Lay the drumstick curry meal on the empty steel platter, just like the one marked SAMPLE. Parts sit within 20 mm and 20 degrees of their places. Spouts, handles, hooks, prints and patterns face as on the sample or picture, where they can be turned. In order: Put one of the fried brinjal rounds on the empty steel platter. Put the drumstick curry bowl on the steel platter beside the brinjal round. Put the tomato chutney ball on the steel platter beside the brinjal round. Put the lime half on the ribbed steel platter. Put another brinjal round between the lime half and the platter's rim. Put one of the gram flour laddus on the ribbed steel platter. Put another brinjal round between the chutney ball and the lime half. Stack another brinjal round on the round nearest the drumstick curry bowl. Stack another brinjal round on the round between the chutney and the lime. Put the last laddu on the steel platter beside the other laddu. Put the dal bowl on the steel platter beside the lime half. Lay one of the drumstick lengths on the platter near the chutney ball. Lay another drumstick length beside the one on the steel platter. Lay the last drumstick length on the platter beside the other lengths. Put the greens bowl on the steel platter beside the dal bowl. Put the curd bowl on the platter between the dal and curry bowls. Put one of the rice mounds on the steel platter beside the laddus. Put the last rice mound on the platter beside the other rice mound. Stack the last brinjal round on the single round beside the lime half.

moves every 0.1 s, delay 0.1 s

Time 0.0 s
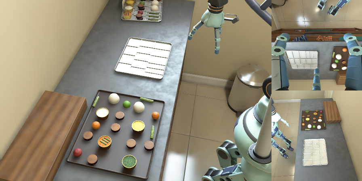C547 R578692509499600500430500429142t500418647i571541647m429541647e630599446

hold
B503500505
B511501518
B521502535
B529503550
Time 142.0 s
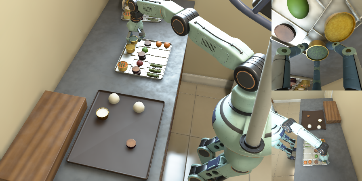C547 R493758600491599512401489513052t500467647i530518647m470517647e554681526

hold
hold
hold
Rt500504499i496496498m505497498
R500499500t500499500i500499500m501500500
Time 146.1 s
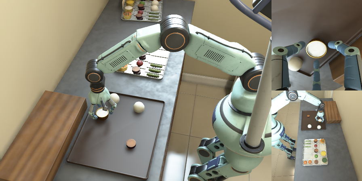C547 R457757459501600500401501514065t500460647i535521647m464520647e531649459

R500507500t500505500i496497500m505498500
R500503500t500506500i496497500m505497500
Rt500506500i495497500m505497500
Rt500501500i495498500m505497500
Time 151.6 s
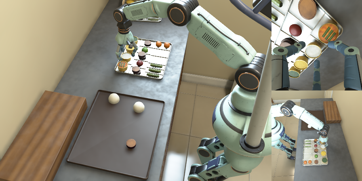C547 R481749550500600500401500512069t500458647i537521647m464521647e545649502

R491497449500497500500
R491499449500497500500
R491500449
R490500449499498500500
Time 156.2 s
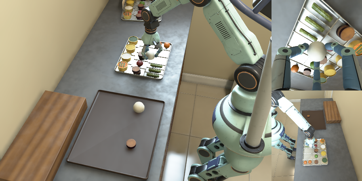C547 R518747554500600499402500521048t500469647i528516646m472517646e562630503

R530504542500504500500
R528507540501503500500
R521511530501502500500
R513513518
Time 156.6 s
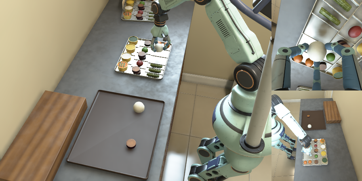C547 R531751573500600499403500526048t500469647i528516646m472517646e568635514

R506509508
hold
R500500500
hold
R500502500500501500500
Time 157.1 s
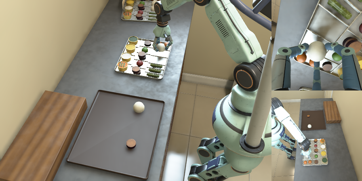C547 R532753575500600500403500526048t500469647i528516646m472517646e569637516

R500509501
R501516501i492497498m506495498
R501517501
R500513501
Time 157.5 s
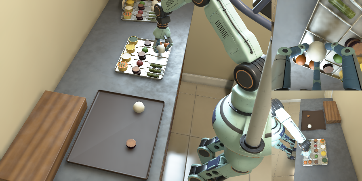C547 R533757575500600500404500527048t500469647i528516646m471517646e568639518

R500508500
R500504500
hold
hold
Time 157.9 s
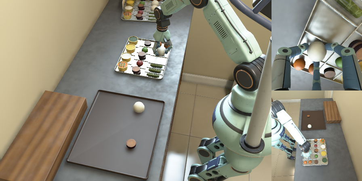C547 R533761575500600500404500527048t500469647i527517646m471516646e567642519

Rt500504499i495497499m505498499
R500499500t500501500i498499500m502499500
R500494500t500499500i501501500m499500500
R499487499t500497500i503502500m497501500
R498477493t500495500i504502500m496502500
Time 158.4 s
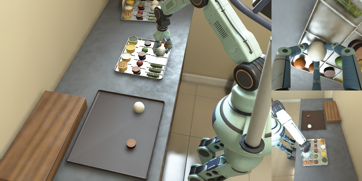C547 R533758575500600500404500527052t500467647i529518647m470517646e568640518

R495472485t500489500i509504500m492505500
R491478470t500492500i507503500m494504500
R487487458
R484493452
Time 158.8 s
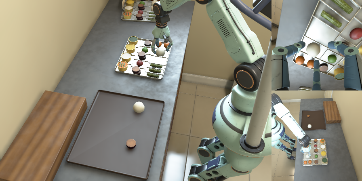C547 R530749566500600500404500527068t500458647i536521647m464521646e568633512

R484497451
R485499450
R485499451
R484500451
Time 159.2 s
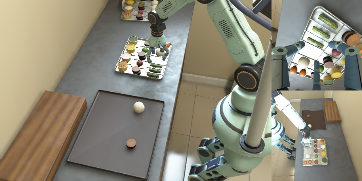C547 R523748544500600500404500527069t500457647i537522647m463521646e566625500

R484500450500500499500
R485500451
R485500452
R484500451
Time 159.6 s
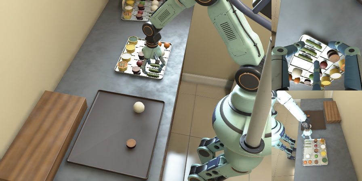C547 R516748522501600501404500527069t500457647i537522647m463521646e563621489

R485500451
R485500451
R485500451
R484500451
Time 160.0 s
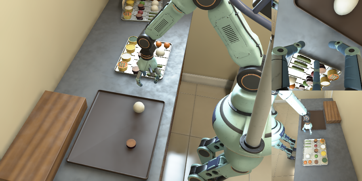C547 R508748498501600501404500527069t500457647i537522647m463521646e560619477

R485501452
R485503452
R485505454
R489508464
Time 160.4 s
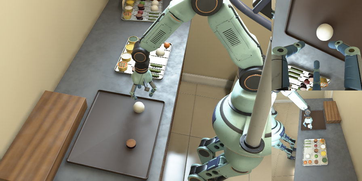C547 R502749477501600501404501527069t500457647i537522647m463521646e556620468

R493510476
R496507489
hold
R500500500
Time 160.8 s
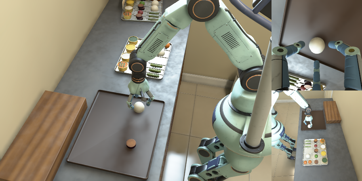C547 R500752470501600500404501527069t500457647i537522647m463521646e553621466

hold
R500501500t500505500i496497500m504498500
R499510501
R499519501500500501500t500506500i496497500m504498500
R499519501t500506500i495497500m504498500
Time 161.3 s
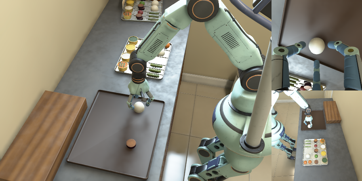C547 R499755470500600500404500527062t500461647i534519647m466520646e551624466

R500515501t500506500i495497500m504498500
R500509501t500506500i495497500m504498500
R500505500t500506500i495497500m504498500
Rt500500499i499500500m504498500
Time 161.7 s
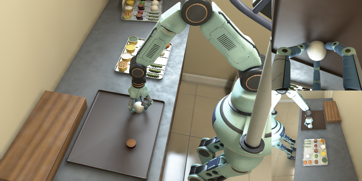C547 R499761471500600500404500527051t500468647i529516647m470518647e548626467

R500501500t500504498i496498498m504498499
Rt500507498i492496497m507496498
hold
R500499500i493496498
R500494500
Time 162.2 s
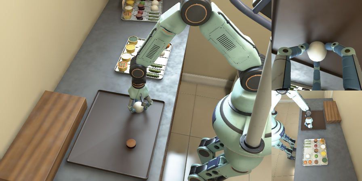C547 R499761471500600500404500527048t500469647i528516646m471517646e548626467

R500486501i493495498
R503475508
R506470518
R511475533
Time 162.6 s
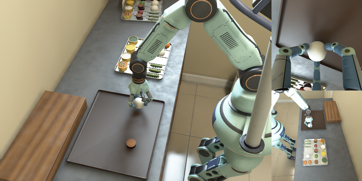C547 R500753473499600500404499527048t500469647i528516646m471517646e552623467

R515486545
R517493551
R517497552
R517499552
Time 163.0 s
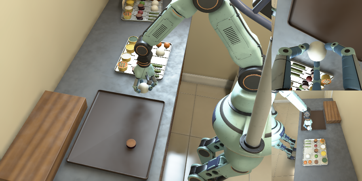C547 R508747496499600499404500527048t500469647i527516646m471517646e561618476

R517500552
R517500552
R517500552
R517500551
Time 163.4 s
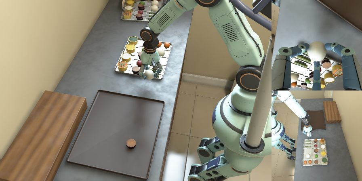C547 R514747516499600500404500527048t500469647i527516646m471517646e563619484

R517500552
R516500552
R517501552
R517503550
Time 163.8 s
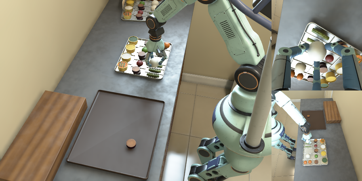C547 R523747542500600500404500527048t500469647i527516646m471517646e566623497

R516506548
R512510538
R508512526
R504508512
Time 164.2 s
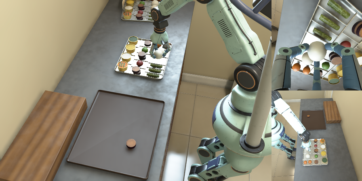C547 R528751558500600500404500527048t500469647i527516646m471517646e567630507

hold
hold
hold
R500510500
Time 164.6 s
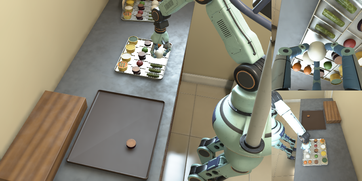C547 R529752559500600500404500527048t500469647i527516646m471517646e567630508

R500520501
R499520501
R499515500
R500509499
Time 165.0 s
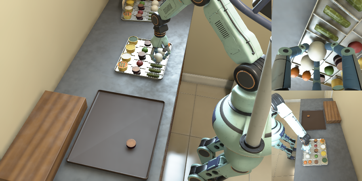C547 R528759559500600500404500527048t500469647i527516646m471517646e565634510

R500504500
R500502500
hold
hold
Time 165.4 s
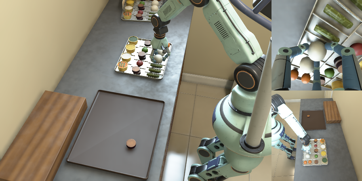C547 R528761559500600501404500527048t500469647i528516646m471517646e564635511

hold
R501500500t500503499i497498499m503498499
R500498500t500501500i500499500m500499500
R500493500t500498500i502501500m498501500
R499486499t500496500i503502500m496502500
R497476490t500493500i505503500m495503500
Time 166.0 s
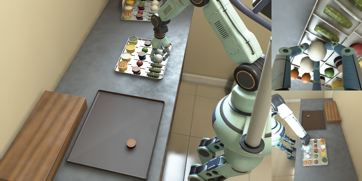C547 R528760559500600500404500527051t500468647i529516647m470518646e565634510

R495471478i503502500m498501500
R491478464t500497500
R487489453
R485495447499500499500
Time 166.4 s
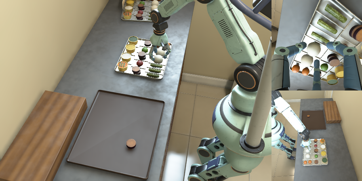C547 R526749550500600501404499527060t500462647i533519647m467519646e567626502

R486498446
R486499446
R486500446
R486500446
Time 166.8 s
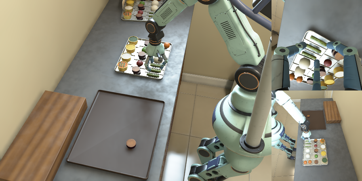C547 R520748527500600501404500527060t500462647i533519647m467519646e565620490

R486500447
R486500447
R485500446
R485500446
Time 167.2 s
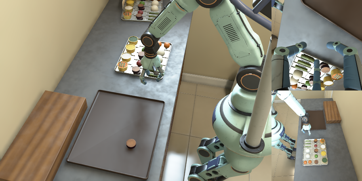C547 R513748503500600500404500527060t500462647i533519647m467519646e563618479

R485500447
R486500447
R486500447
R486500447
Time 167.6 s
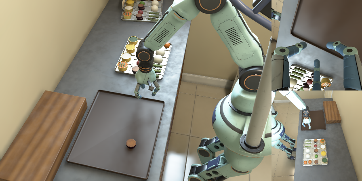C547 R507748479500600500404500527060t500462647i533519647m467519646e560617469

R486501447
R485500447
R485500446
R485500446
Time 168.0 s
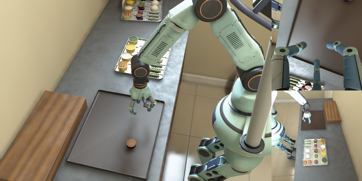C547 R501748455501600500404500527060t500462647i533519647m467519646e556619459

R485501447
R486503448
R487505450
R489508460
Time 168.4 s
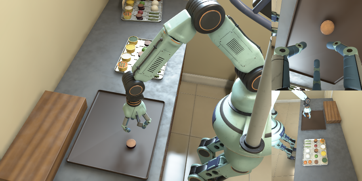C547 R494749429501600500404501527060t500462647i533519647m467519646e550624445

R492510473
R496507487
hold
hold
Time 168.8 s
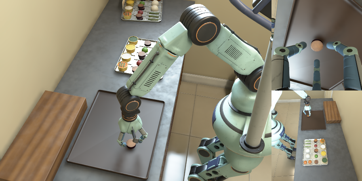C547 R491752419501600500404501527060t500462647i533519647m467519646e548627441

hold
R500511501t500506499i496498500m504498500
R499521502501500500500
R499521502t500506500i496498500m504498500
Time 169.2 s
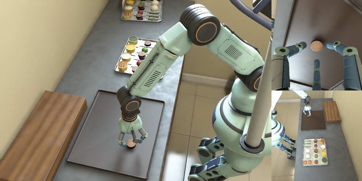C547 R491754419500600499404501527058t500463647i532518647m468519646e547628441

R500515501t500504500i496498500m503498500
R500509500500500501500t500504500i496498500m503498500
R500505500t500505500i496498500m503498500
R500502500t500505500i496498500m503498500
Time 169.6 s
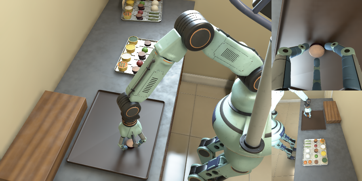C547 R491761420500600500404500527045t500471646i526515647m473516646e543632440

Rt500505500i496497500m503498500
Rt500505500i496497500m503498500
Rt500501500i499499500m500499500
R500499500t500503499i495497498m504497499
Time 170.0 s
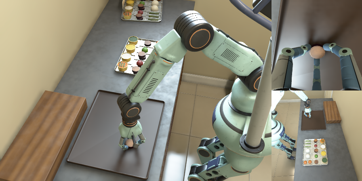C547 R491761420500600500404500527038t500475647i524514647m475515647e543632440

R500493500t500505498i493496497m507496498
R500486501
R501476509t500506498m506497498
R503469520t500505498i495497498m504498498
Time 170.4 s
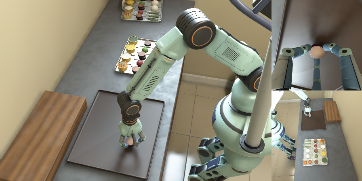C547 R491757420500600500404500527036t500475647i523513646m476514646e545631441

R505475535
R507487548
R507494554t500504499m505497499
R507497555
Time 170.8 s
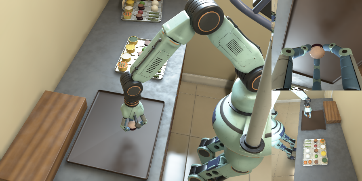C547 R493748440500600500404500527036t500476646i523514646m476514646e552622452

R507499554i495496498m506497498
R507500555m505497498
R507500555m506497498
R507500554t500505498i494496498
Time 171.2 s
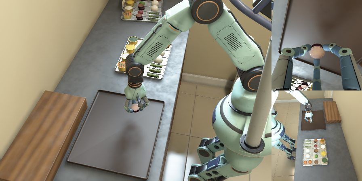C547 R496747464500600500404500527036t500475647i523513646m476514646e555620463

R507500553t500506498i493496498m507496498
R507500554
R506500555t500505498i494496498m505497498
R506500554500500500500t500504498i495497498
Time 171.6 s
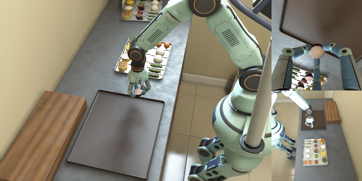C547 R499747485500600500404500527036t500476647i523513647m476514646e556620471

R507500554t500505498i494496498
R507500555t500504499i495497498m504497499
R507500554m505497499
R507500554t500505498i494497497m506497498
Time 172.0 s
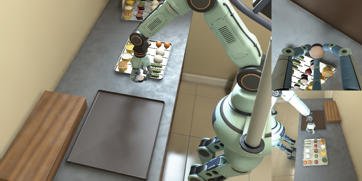C547 R502747510500600499404500527036t500476647i523513647m476514646e557622482

R507500554t500504498i495497498m505497498
R507500555
R507501555
R507500555t500504499
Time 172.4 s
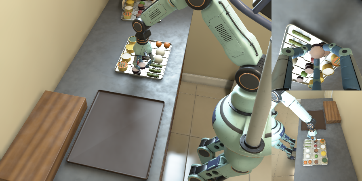C547 R505747534500600499404500527036t500476646i523513646m476514646e558627493

R507500554
R507500555
R506500555
R506500555
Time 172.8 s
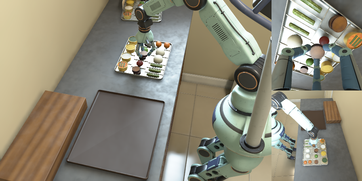C547 R509747561500600499404500527036t500475646i523513646m476514646e559637508

R507501555t500505498i494496498m506497498
R507502555t500506498m507497498
R507503554i493496498
R506506551m507496498
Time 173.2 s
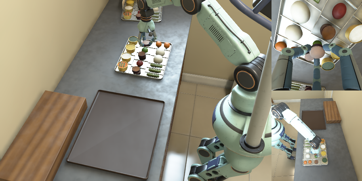C547 R512748585500600499404500527036t500476646i523513646m476514646e560652521

R505510540
R503512527
R501507513t500505499i494496498m506496498
R500502504t500504499i495497498m504497498
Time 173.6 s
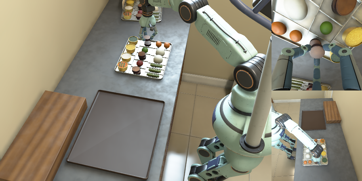C547 R514752597500600500404500527036t500476646i523513647m476514646e561665528

hold
hold
R499507500
R499513500
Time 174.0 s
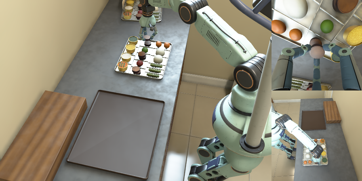C547 R513753598500600500404500527036t500476647i523513647m476514646e561667528

R499514500
R499510500
R500506500
R500503500
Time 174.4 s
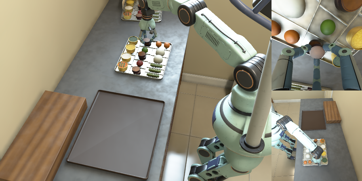C547 R513758598500600500404500527036t500476647i523513647m476514646e560669529

hold
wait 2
Rt500502499i498498499m503499499
R500498500t500501500i499500500m501500500
R500493500t500498500i502501500m498501500
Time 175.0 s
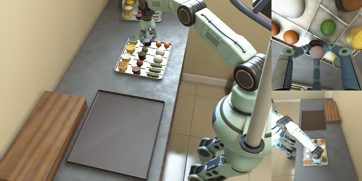C547 R513758598500600500404500527037t500475647i523513647m476514646e560670529

R500486500t500496500i503502500m496502500
R501474499499499500500t500487500i509505500m490505500
R501462497499498500500t500477500i518510500m481511500
R503454493500495500500t500469500i526515500m473515501
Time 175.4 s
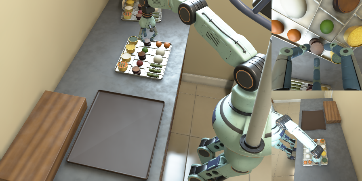C547 R513752597500600500404500526047t500470647i527516647m472516646e561666528

R505452487500491499500t500465499i531518499m469518500
R508455478500489499500t500468500i531518499m474515500
R511461469500489500500t500481500i521512499m482511499
R514470462499490500500t500491500
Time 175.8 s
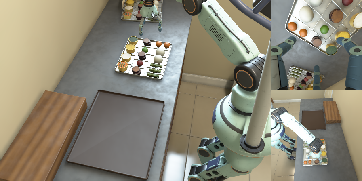C547 R516730590500600500401500513135t500424648i565538647m435538648e565643519

R516479456499489500500t500495499
R517490452499489499500
R518496451499490499500t500499499
R518499451499489499500
